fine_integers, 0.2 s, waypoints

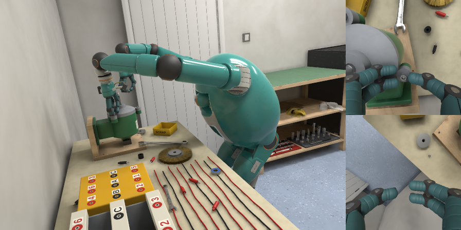R 487 -262 1014, -1 -1 -100, 72 70 -1, 17, tips 0 -18 129, 12 17 130, -12 16 131. L 600 74 991, -5 -10 -99, 29 95 -11, 15, tips 0 16 130, 12 -18 133, -12 -15 131. Base. Camera 631 1170 1282, -25 -92 -29, -95 29 -12
48654,-26168,101443,-12189,-28925,135,1702,0,-1761,12929,1152,1664,13040,-1151,1639,13053,60036,7394,99082,-4578,-30673,1598,1516,0,1580,12983,1152,-1827,13267,-1151,-1464,13052,0,0,0

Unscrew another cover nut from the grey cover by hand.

48659,-26156,101453,-12189,-28927,136,1723,0,-1804,12990,1152,1690,13053,-1152,1665,13067,60256,7618,98993,-12000,-28848,1788,1425,0,1570,12985,1152,-1620,13159,-1151,-1436,13036,3,4,1
